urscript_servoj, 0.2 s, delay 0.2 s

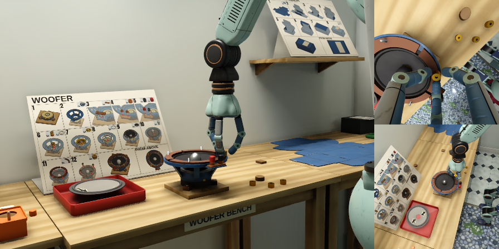R joints -12 25 116 -3 31 -169, 413 93 114, 0 0 -100, -100 -6 0, 22, tips 0 -19 147, 17 10 147, -17 9 147. Torso joints 280. Base. Camera -349 746 321, 81 -57 -14, -58 -82 -3
servoj([-0.2137, 0.4407, 2.0234, -0.0605, 0.5449, -2.9416])
rq_move(215)
set_thumb([0.000, -0.019, 0.147])
set_index([0.017, 0.010, 0.147])
set_middle([-0.017, 0.009, 0.147])
set_torso([0.280])
set_base([0.000, 0.000, 0.0000])

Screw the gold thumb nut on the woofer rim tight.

servoj([-0.2140, 0.4404, 2.0237, -0.0604, 0.5450, -2.9427])
rq_move(255)
set_thumb([0.000, -0.013, 0.147])
set_index([0.012, 0.007, 0.147])
set_middle([-0.012, 0.007, 0.147])
